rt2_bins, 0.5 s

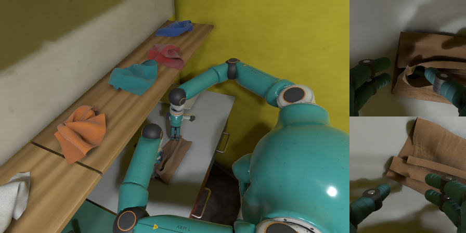R 496 -176 882, 11 1 -99, -36 93 -3, 44, tips 0 -31 146, 12 30 147, -12 30 147. L 498 28 880, 11 1 -99, 2 -100 0, 43, tips 0 31 145, 12 -30 146, -12 -30 147. Base. Camera 173 393 1659, 34 -61 -71, -91 -42 -7

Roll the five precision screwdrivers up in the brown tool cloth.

0 128 125 129 134 127 66 166 128 128 128 128 128 128 128 128 128 135 126 130 128 125 125 167 128 128 128 128 128 128 128 128 128 128 128 128
